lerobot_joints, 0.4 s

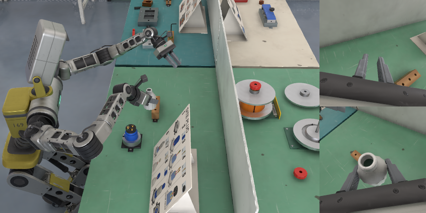R joints 114 40 -94 106 -94 51 33, 522 -39 173, 58 50 -64, 66 -75 0, 58. L joints 84 32 -42 55 -95 74 -31, 680 212 181, 57 -59 -57, -72 -70 0, 23. Torso joints 241. Base. Camera 442 -1343 1214, 7 76 -64, 99 -11 -2
{"right_j1.pos": 113.8, "right_j2.pos": 40.1, "right_j3.pos": -94.0, "right_j4.pos": 106.2, "right_j5.pos": -94.4, "right_j6.pos": 51.3, "right_j7.pos": 32.8, "right_grip.pos": 53, "left_j1.pos": 83.6, "left_j2.pos": 31.7, "left_j3.pos": -42.2, "left_j4.pos": 54.9, "left_j5.pos": -94.7, "left_j6.pos": 73.6, "left_j7.pos": -30.6, "left_grip.pos": 21, "t1.pos": 241.3, "forward.pos": 0.0, "left.pos": 0.0, "turn_left.pos": 0.0}

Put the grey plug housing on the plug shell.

{"right_j1.pos": 107.3, "right_j2.pos": 58.2, "right_j3.pos": -85.8, "right_j4.pos": 116.5, "right_j5.pos": -71.2, "right_j6.pos": 52.8, "right_j7.pos": -2.3, "right_grip.pos": 40, "left_j1.pos": 83.6, "left_j2.pos": 31.7, "left_j3.pos": -42.2, "left_j4.pos": 54.9, "left_j5.pos": -94.7, "left_j6.pos": 73.5, "left_j7.pos": -30.6, "left_grip.pos": 21, "t1.pos": 241.3, "forward.pos": -0.2, "left.pos": 0.0, "turn_left.pos": 0.0}
